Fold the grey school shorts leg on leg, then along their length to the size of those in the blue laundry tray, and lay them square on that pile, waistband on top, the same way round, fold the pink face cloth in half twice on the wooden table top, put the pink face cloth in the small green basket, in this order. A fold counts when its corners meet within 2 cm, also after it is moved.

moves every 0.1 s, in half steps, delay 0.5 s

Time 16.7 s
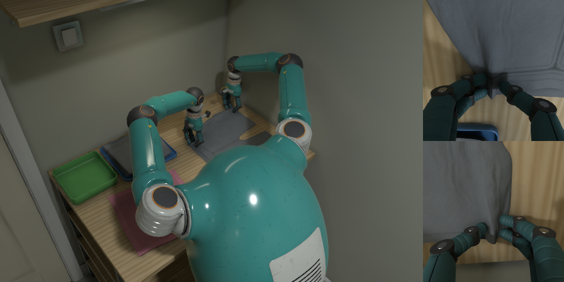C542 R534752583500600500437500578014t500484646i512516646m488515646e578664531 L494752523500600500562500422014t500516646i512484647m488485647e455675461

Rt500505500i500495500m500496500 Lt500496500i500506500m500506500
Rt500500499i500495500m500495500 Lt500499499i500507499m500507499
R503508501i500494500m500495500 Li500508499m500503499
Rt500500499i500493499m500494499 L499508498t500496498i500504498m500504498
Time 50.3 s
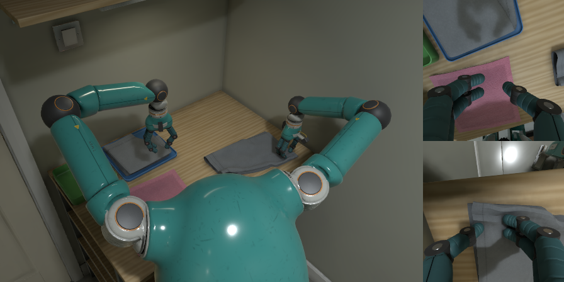C542 R589751511500600500422500438027t500477645i512522646m488522647e630661457 L465717478500600500596500527026t500522645i512479646m488479646e411645429

hold
R500500500t500499501
hold
R498500501
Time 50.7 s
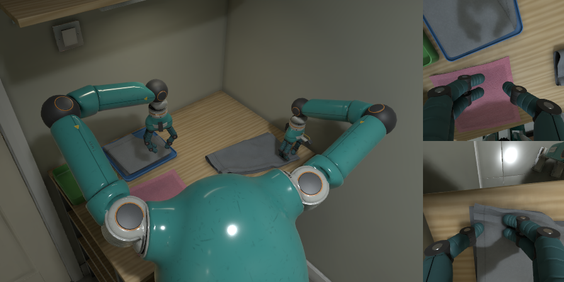C542 R591751508500600500422500438027t500477645i512522646m488522647e632662454 L465717478500600500596500527026t500522645i512479646m488479646e411645429

R496500505
R496500508
R494500509
R492500510
R492500510t500500499
R492500510
R494500509
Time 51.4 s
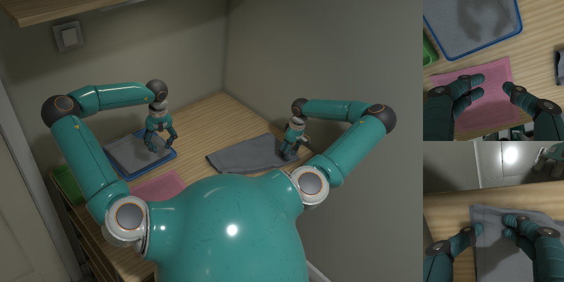C542 R590751509500600499422500438028t500477646i512522646m488522646e631662455 L465717478500600500596500527026t500522645i512479646m488479646e411645429

R496502508
R495502506
R498500504
hold
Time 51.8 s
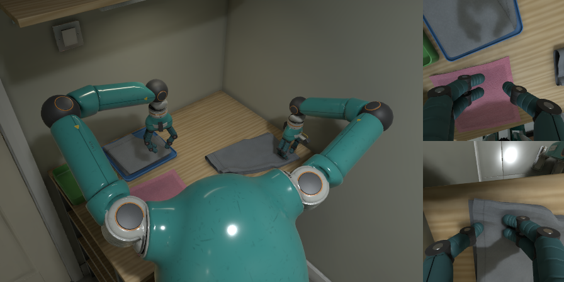C542 R589751511500600499422500438028t500477646i512522646m488522646e629661458 L465717478500600500596500527026t500522645i512479646m488479646e411645429

hold
hold
R498494501503498501500
R496488505
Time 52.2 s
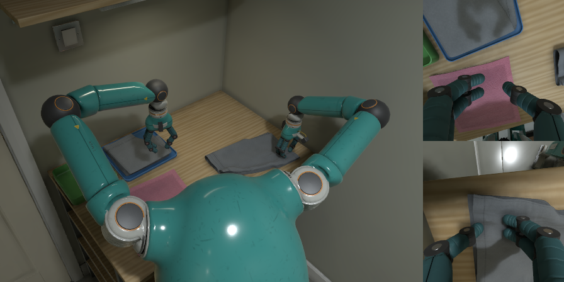C542 R588752513500600499422500438028t500477645i512522646m488522646e628661459 L465717478500600500596500527026t500522645i512479646m488479646e411645429

R486484522
R472484541
R461492556
R457500561
R465506551
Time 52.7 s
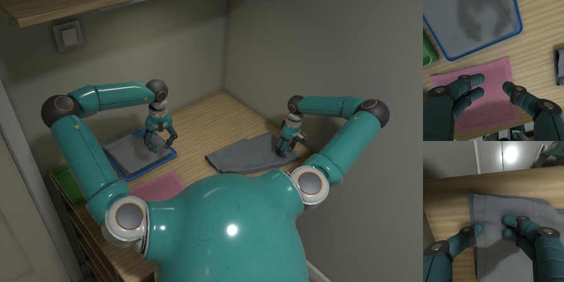C542 R588751513500600500422500437028t500477645i512522646m488522646e628661458 L465717478500600500596500527026t500522645i512479646m488479646e411645429

R476512539
R488514521
R494512509
R499508503
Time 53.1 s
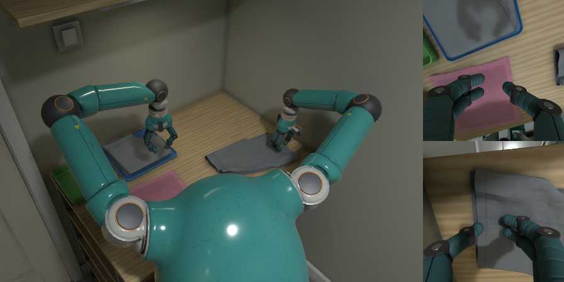C542 R581748523500600500422500437028t500477645i512522646m488522646e617658467 L465717478500600500596500527026t500522645i512479646m488479646e411645429

R498504501
R496502505
R492502510
R491500511
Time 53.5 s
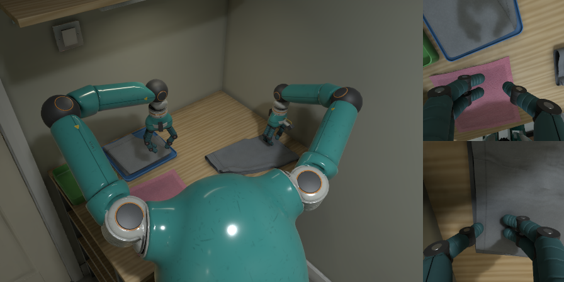C542 R576751530500600500422500437028t500477645i512522646m488522646e610659472 L465717478500600500596500527026t500522645i512479646m488479646e411645429

R491500511
R491500511
R494500509
R496500505
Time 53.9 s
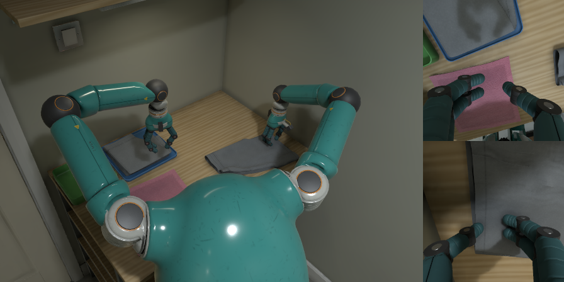C542 R576751531500600500422500437028t500477645i512522646m488522646e609660473 L465717478500600500596500527026t500522645i512479646m488479646e411645429

hold
hold
hold
R500488500t500494500i500506500m500506500
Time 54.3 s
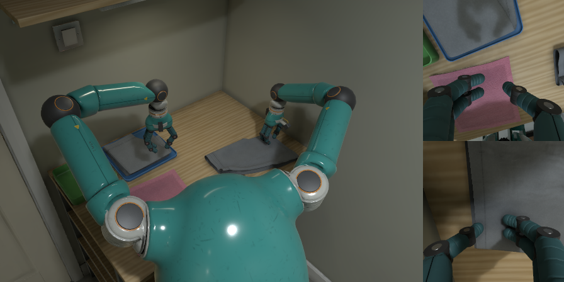C542 R573751533500600500422500437028t500477645i512522646m488522646e606660474 L465717478500600500596500527026t500522645i512479646m488479646e411645429

R497474499500502500500
R494464495
R490460490499502498500i500503500
R483454485500504500500
R476450480500504500500
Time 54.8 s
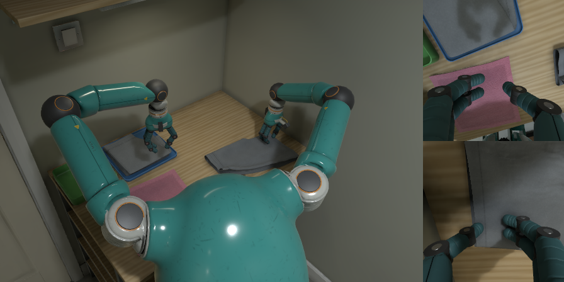C542 R573751533500600500422500437028t500476645i512522646m488522646e606660474 L465717478500600500596500527026t500522645i512479646m488479646e411645429

R470450474
R465454471500502500500
R461458469500504500500
R462462466497504499500
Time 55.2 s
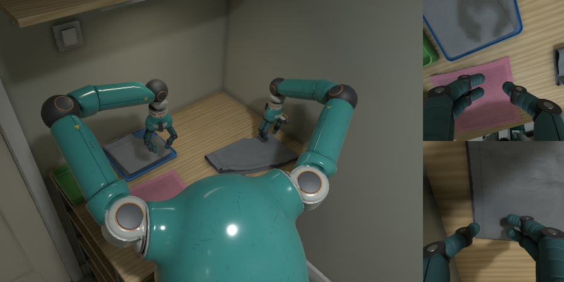C542 R571743532500600500421500438040t500471645i512528647m488527647e608656472 L465717478500600500596500527026t500522645i512479646m488479646e411645429

R464468469e501494497
R470476474500502500500e501494497
R485488486e499494498
R494496495
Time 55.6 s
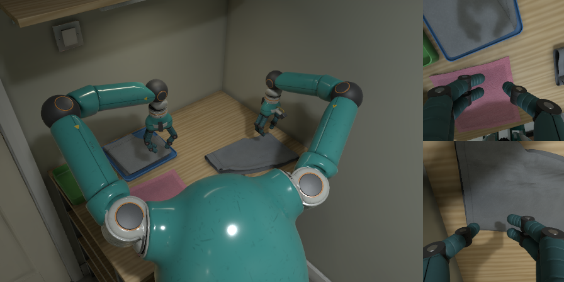C542 R565732526500600501420501440040t500471645i512528647m488528647e609652469 L465717478500600500596500527026t500522645i512479646m488479646e411645429

hold
hold
hold
hold
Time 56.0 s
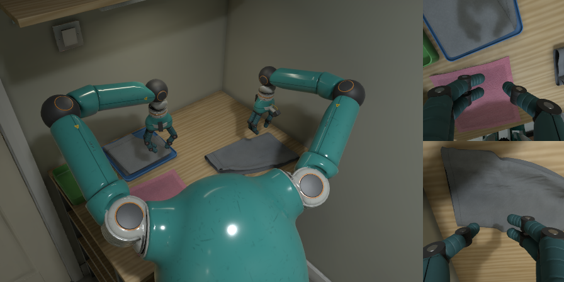C542 R558726520501600500419501442040t500471645i512528647m488528647e609650468 L465717478500600500596500527026t500522645i512479646m488479646e411644429

R504498502
R507496503500502500500
R512494504502504499500
R515492504504504499500
R519488504504506499500e509490489
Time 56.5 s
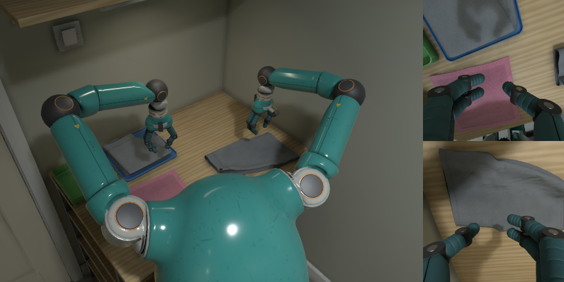C542 R557726519500600500419500442040t500471645i512528647m488528647e609650468 L465717478500600500596500527026t500522645i512479646m488479646e411644429

R522488504503508501500e508488487
R525488505504508499500e513492486
R528486505504508499500e517496486
R532484504504510499500e516492484
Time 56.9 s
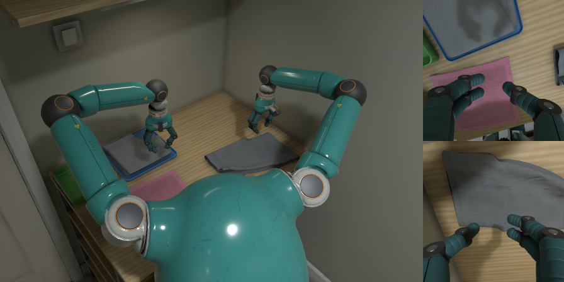C542 R559725520501600501418501443040t500471645i512528647m488528647e610650468 L465717478500600500596500527026t500522645i512479646m488479646e411644429

R534486503504512499500e519494482
R534486503506512501500e522496480
R537488504504512502500e524498478
R537490501504514502500e527504479
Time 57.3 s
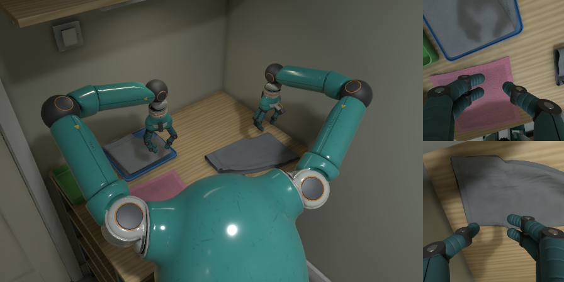C542 R565722521501600505414503449040t500471645i512528647m488528647e614648464 L465717478500600500596500527026t500522645i512479646m488479646e411644429

R538494498502514503500e527504479
R535496498503514505500e527506479
R532498497503514505500e527510479
R531504496502514506500e526514482
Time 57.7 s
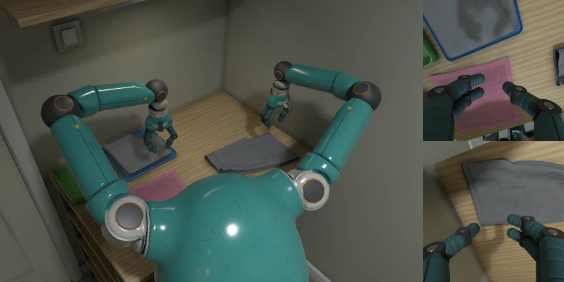C542 R573719522501600508410504457040t500471645i512528647m488528647e619647460 L465717478500600500596500527026t500522645i512479646m488479646e411644429

R525506495500514507500e526516482
R520510494500514510500e526520485
R516516491498512511500e525526487
R509520492497510509500e523530491
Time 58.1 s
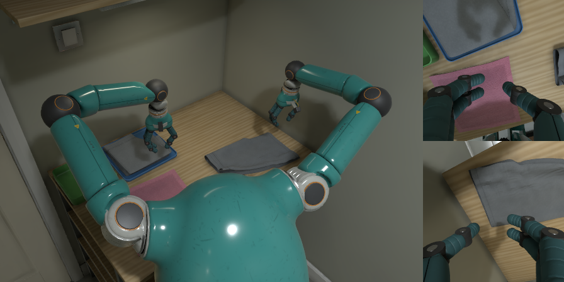C542 R581718522498599511405502467040t500471645i512528647m488528647e625649455 L465717478500600500596500527026t500522645i512479646m488479646e411644429

R499524491497508509500e518534497
R492526491496508512500e513532498
R482526491495506513500e514536503
R473528489494504512500e512536506
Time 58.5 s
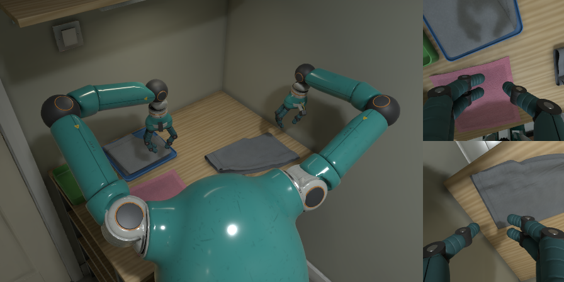C542 R585720520492599511403494477040t500471645i512528647m488528647e631654452 L465717478500600500596500527026t500522645i512479646m488479646e411644429

R466532490494502512500e504540517
R455528492494500512500e501536519
R450530488492496510500e498536521
R443524488494494509500e491536528
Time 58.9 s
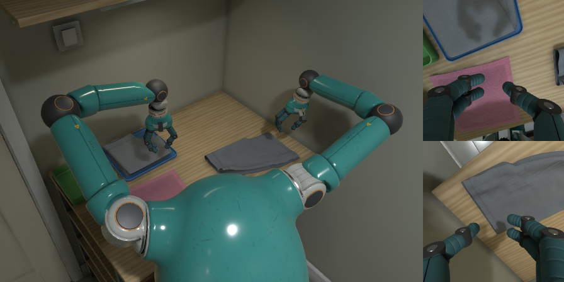C542 R583725518483598509403485483040t500471645i512528647m488528647e635661452 L465717478500600500596500527026t500522645i512479646m488479646e411644429

R438522487494494509500e486534532
R434518485493492507500e483524531
R430516483493490507500e475518537
R429512481493488505500e475516537
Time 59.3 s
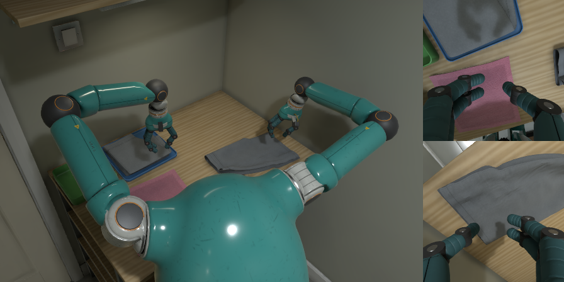C542 R574732516475597503404476484040t500471645i512528647m488528647e635670456 L465717478500600500596500527026t500522645i512479646m488479646e411644429

R430508480497486502500e472510537
R433506481498486501500e467504537
R435506477497486499500e465500537
R440500476498486497500e462492536
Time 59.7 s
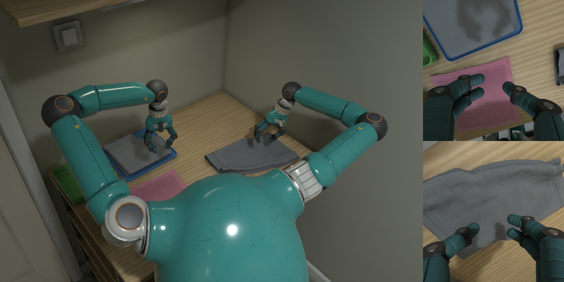C542 R559736512470595496407470479040t500471645i512528647m488528647e631676463 L465717478500600500596500527026t500522645i512479646m488479646e411645429

R444496478499486496500e461490535
R447498476499486496500e461488532
R452494477501486494500e463480528
R461496479503486493500e459476526
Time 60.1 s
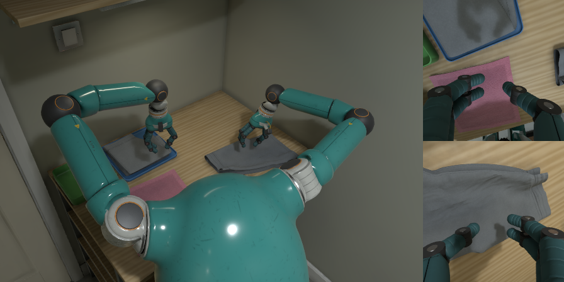C542 R544738507470595491410469470040t500471645i512528647m488528647e624677471 L465717478500600500596500527026t500522645i512479646m488479646e411644429

R465494481504488492500e460474523
R469490483506488491500e463470521
R476496483505488489500e465478520
R480492485505490489500e466472514 Le500500500
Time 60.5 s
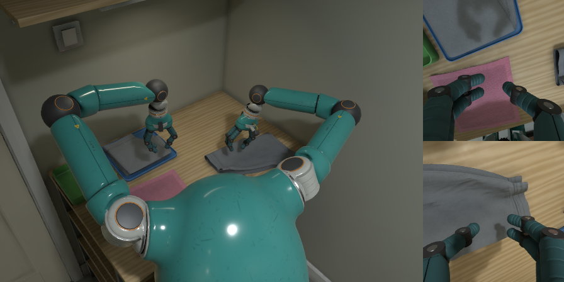C542 R533737502475596488412473461040t500471645i512528647m488528647e615674478 L465717478500600500596500527026t500522645i512479646m488479646e411645429

R484492487506492491500e470468509
R488494489506492491500e473472507
R490494492506494491500e475472505
R493492493506494491500e473472504
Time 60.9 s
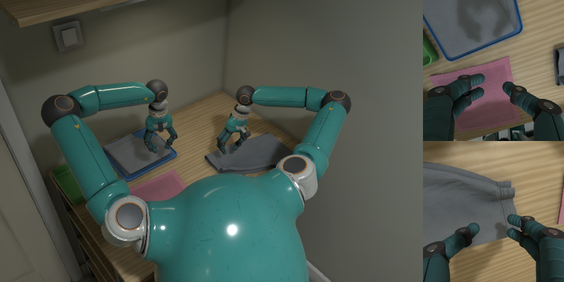C542 R526736498484598489415480452040t500471645i512528647m488528647e607668483 L465717478500600499596500527026t500522645i512479646m488479646e411645429

R494490495507494493500e477472502
R497496495504496492500e481476501
R497492499505496494500
R499494498505498494500e486484500
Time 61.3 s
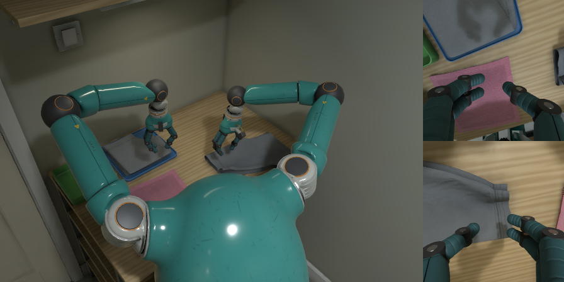C542 R524735496490599492416488446040t500471645i512528647m488528647e602663484 L465717478500600500596500527026t500522645i512479646m488479646e411644429

R501496497504498495500
R499496498503498498500e492488498
Re496490498
R500498500502500499500
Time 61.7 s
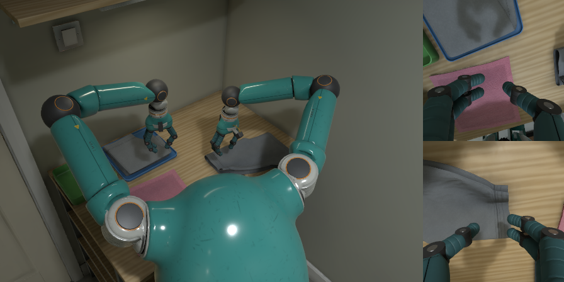C542 R523733495497600497418496443040t500471645i512528647m488528647e596656485 L465717478500600500596500527026t500522645i512479646m488479646e411644429

hold
hold
hold
R498514501
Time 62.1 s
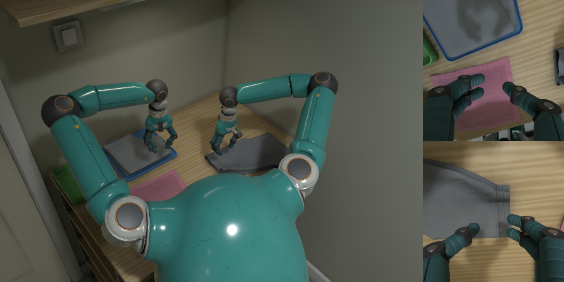C542 R522732495499600500419499442040t500471645i512528647m488528647e594654484 L465717478500600500596500527026t500522645i512479646m488479646e411644429

R497530502
R497542502
R497546502
R497544499
R499540498
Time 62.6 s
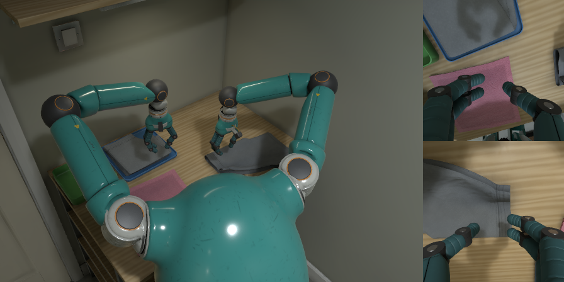C542 R522732495500600500419500442040t500471645i512528647m488528647e594654485 L465717478500600500596500527026t500522645i512479646m488479646e411644429

R501534497e489508505
R502526496499500498500e493506505
R504516492e501504502
R508512487
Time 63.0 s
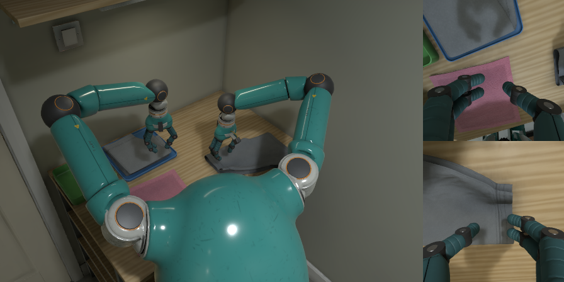C542 R522741495500600500419500442040t500471645i512528647m488528647e592658487 L465717478500600500596500527026t500522645i512479646m488479646e411644429

R511512485
R511506485
R513506484
R512504482
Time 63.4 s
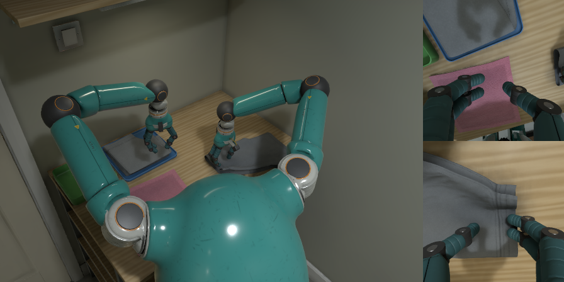C542 R522748494501600500419500442040t500471645i512528647m488528647e590660488 L465717478500600500596500527026t500522645i512479646m488479646e411644429

R510502483
R511502485
R511502488498500501500
R508500490
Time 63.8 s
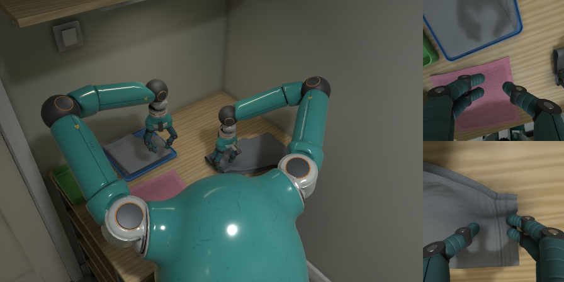C542 R524750491501600500419500442040t500471645i512528647m488528647e592661487 L465717478500600500596500527026t500522645i512479646m488479646e411644429

R505500494
hold
hold
hold
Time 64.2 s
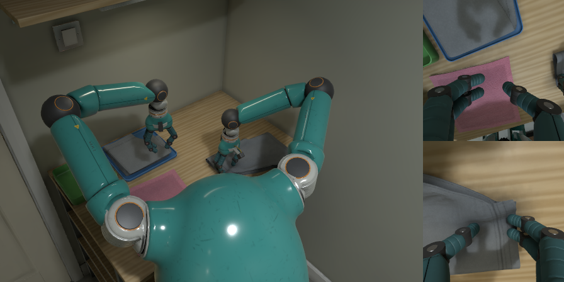C542 R527751488500600500419500442040t500471645i512528647m488528647e595661487 L465717478500600500596500527026t500522645i512479646m488479646e411644429

R500504500
R500508500
R500510500
R500508500
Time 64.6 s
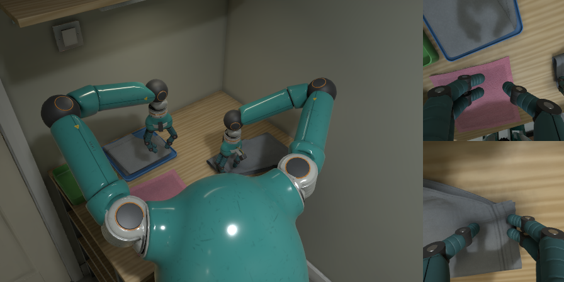C542 R528751487500600499419500442040t500471645i512528647m488528647e596661486 L465717478500600500596500527026t500522645i512479646m488479646e411644429

hold
Rm500501501
Ri500501501m500502501
R502506499
Rt500501501
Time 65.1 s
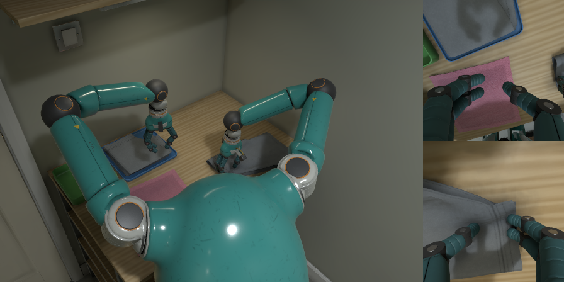C542 R527752487500600499419499442039t500471645i512527646m488527646e595662487 L465717478500600500596500527026t500522645i512479646m488479646e411644429

hold
Ri500502501
Rm500503501
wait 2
R503506501t500507500i500496501m500496501
R504506502i500495500
R505506504t500507499m500495500
R508508504t500507500i500494500m500494500
R508506504t500506500m500494500
R509506506t500506500i500495500
R509506506t500506500i500495500m500495500
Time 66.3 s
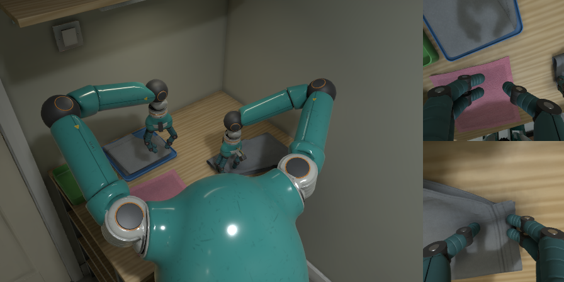C542 R527752487499600499419499442036t500474646i512527647m488527647e596662486 L465717478500600500596500527026t500522645i512479646m488479646e411645429

R508506504t500506500i500495500m500494500
R508508504t500506500i500495500
R509508506t500507499i500494500m500494500
R509506506t500507499m500494500
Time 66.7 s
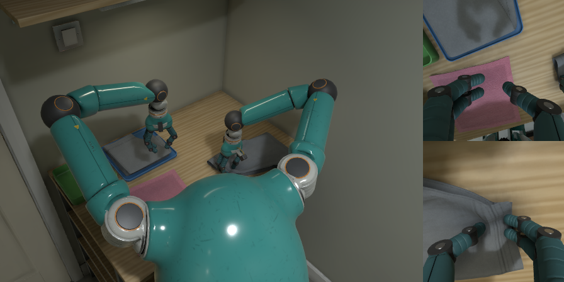C542 R528752487499600499419499442024t500481646i512522647m488522647e597662486 L465717478500600500596500527026t500522645i512479646m488479646e411644429

R511506505t500507499i500494499m500494499
R508508504t500506499i500493499m500494499
Rt500506500m500494500
R504506502t500506500i500497500
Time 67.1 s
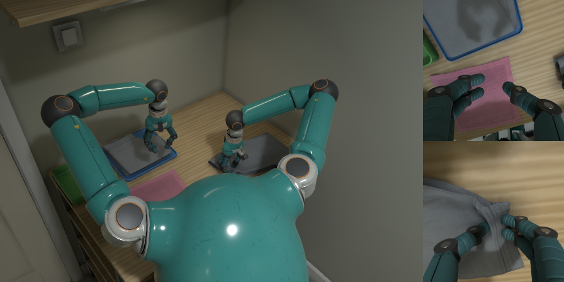C542 R529752488499600499419499442015t500487646i512519647m488519647e598662486 L465717478500600500596500527026t500522645i512479646m488479646e411644429

Rt500502499m500499499
Rt500511494i500490497m500491496
Rt500520488i500483493m500483493
Rt500525485i500478491m500478491
